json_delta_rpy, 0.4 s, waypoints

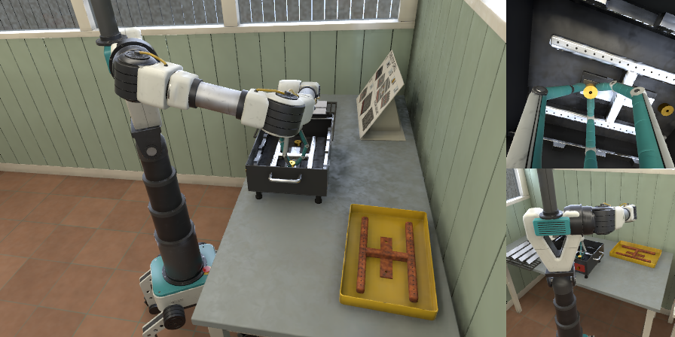R 488 -74 86, 0 0 -100, 67 74 0, 21, tips 0 -17 199, 15 9 199, -14 8 199. Base. Camera 72 -1204 908, 19 80 -57, 95 -28 -9

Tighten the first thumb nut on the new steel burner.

{"arm": {"position": {"x": -0.8, "y": 0.0, "z": 0.9}, "rotation": {"roll": 0.0, "pitch": 0.1, "yaw": -30.2}, "grip": 0.03, "thumb": {"thumb_x": 0.0, "thumb_y": 24.2, "thumb_z": -9.0}, "index": {"index_x": -27.0, "index_y": -18.0, "index_z": -13.0}, "middle": {"middle_x": 28.0, "middle_y": -16.0, "middle_z": -13.0}}, "base": {"forward": 0.0, "left": -0.1, "turn_left": 0.0}}
